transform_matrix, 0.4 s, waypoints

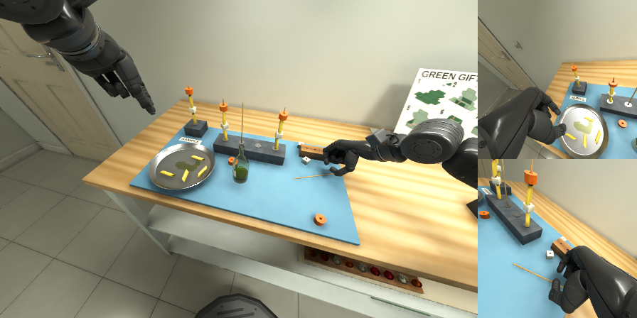R 455 -342 44, -1 29 -96, 100 2 0, 5, tips 18 32 106, 18 62 108, 6 43 74, -10 40 66, -21 39 60. L 507 128 251, 9 -24 -97, -94 -34 0, 9, tips 15 -30 124, 15 -64 126, 7 -44 74, -10 -40 66, -21 -39 60. Base. Head -8 35. Camera 162 -14 408, 71 -11 -70, -14 -99 2
right matrix: -0.022 1.000 -0.006 0.455 0.955 0.023 0.295 -0.342 0.295 0.001 -0.956 0.044; gripper: 0.005; thumb: 0.018 0.032 0.106; index: 0.018 0.062 0.108; middle: 0.006 0.043 0.074; ring: -0.010 0.040 0.066; little: -0.021 0.039 0.060
left matrix: 0.329 -0.940 0.087 0.507 -0.910 -0.340 -0.238 0.128 0.253 -0.001 -0.967 0.251; gripper: 0.009; thumb: 0.015 -0.030 0.124; index: 0.015 -0.064 0.126; middle: 0.007 -0.044 0.074; ring: -0.010 -0.040 0.066; little: -0.021 -0.039 0.060
base: 0.000 0.000 0.000
head: -0.138 0.611

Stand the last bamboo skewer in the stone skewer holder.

right matrix: -0.022 1.000 -0.008 0.455 0.958 0.023 0.287 -0.338 0.288 -0.002 -0.958 0.029; index: 0.019 0.062 0.108; middle: 0.006 0.044 0.074
left matrix: 0.329 -0.940 0.087 0.507 -0.910 -0.340 -0.238 0.128 0.254 -0.001 -0.967 0.251; gripper: 0.010; thumb: 0.015 -0.029 0.124; little: -0.022 -0.039 0.059
